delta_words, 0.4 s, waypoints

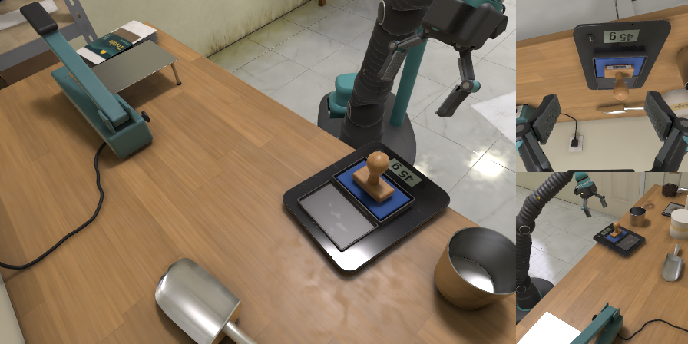R 187 329 391, -43 87 -26, 52 0 -85, 96. Camera 1376, -9 77 63, 99 11 0

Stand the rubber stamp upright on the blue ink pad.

done
